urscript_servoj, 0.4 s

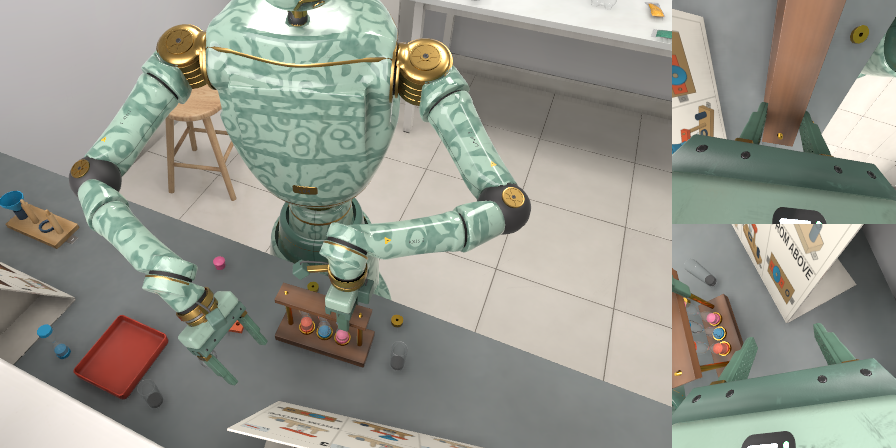R joints 76 28 -77 84 96 -63 0, 586 -27 137, 22 55 -81, 93 -37 0, 80. L joints 77 36 -78 108 109 -115 5, 462 145 129, 1 1 -100, -98 20 0, 43. Torso joints 274. Base. Camera 989 221 1002, -65 -12 -75, -15 99 -2
servoj([1.3314, 0.4802, -1.3511, 1.4698, 1.6778, -1.0999, 0.0021]) # right
rq_move(71) # right
servoj([1.3366, 0.6302, -1.3648, 1.8809, 1.8973, -2.0019, 0.0932]) # left
rq_move(155) # left
set_torso([0.274])
set_base([0.000, 0.000, 0.0000])

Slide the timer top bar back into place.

servoj([1.2815, 0.3171, -1.2826, 1.2018, 1.6868, -0.9812, -0.2193]) # right
servoj([1.3302, 0.6317, -1.3570, 1.8860, 1.8998, -2.0110, 0.0038]) # left
rq_move(178) # left
set_base([0.000, 0.000, 0.0002])
